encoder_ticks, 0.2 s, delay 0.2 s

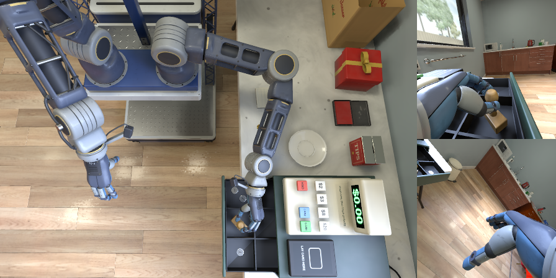R joints 22 5 45 120 -40 27 54, 633 3 300, 0 0 -100, 100 0 0, 81, tips 13 -10 103, 18 89 104, 3 90 105, -11 90 102. L joints 85 95 75 103 16 -14 -61, 770 369 83, 58 -52 -63, -80 -52 -31, 22, tips 13 -22 105, 20 -57 106, 5 -56 105, -8 -35 50. Torso joints 477. Camera 694 261 974, -24 -1 -97, 0 100 -1
2294,2110,2560,3409,1592,2354,2658,81,13,-10,103,18,89,104,3,90,105,-11,90,102,3011,3123,2904,3214,2230,1894,1351,22,13,-22,105,20,-57,106,5,-56,105,-8,-35,50,477

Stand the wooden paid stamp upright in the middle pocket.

2294,2110,2560,3409,1591,2354,2658,81,13,-10,103,18,89,104,3,90,105,-11,90,102,3011,3123,2904,3214,2230,1894,1351,31,13,-16,105,20,-62,106,5,-62,105,-8,-35,50,477
